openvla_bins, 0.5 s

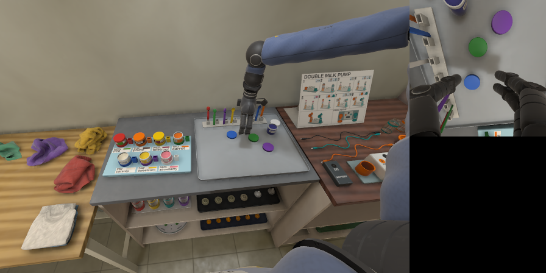R 197 -58 910, -1 69 72, -9 72 -69, 70, tips 0 -47 177, 15 46 179, -15 46 179. Base. Head -15 46. Camera 719, 0 -69 -72

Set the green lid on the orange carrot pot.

179 152 151 127 131 130 119 128 128 128 128 128 128 128 128 128 128 128 128 128 128
